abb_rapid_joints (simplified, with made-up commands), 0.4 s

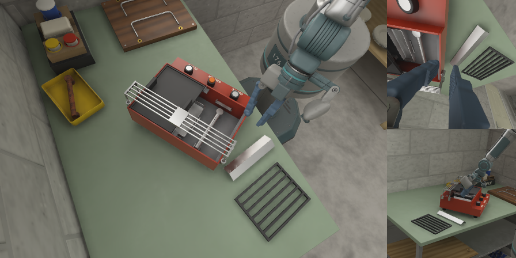R joints -24 18 130 -1 4 5, 496 205 168, 42 18 -89, -36 93 3, 28. Torso joints 79. Base. Camera 828 322 714, -25 -30 -92, -87 49 7
MoveAbsJ [-23.8,18.2,130.4,-1.2,4.0,4.6], v10, fine, tool0;
g_MoveTo 27.7;
Set_torso [79.2];
Set_base [0.0,0.0,0.0];

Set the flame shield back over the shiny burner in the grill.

MoveAbsJ [-32.3,22.1,134.0,36.0,-10.2,-18.9], v400, fine, tool0;
Set_base [-0.1,0.0,0.0];
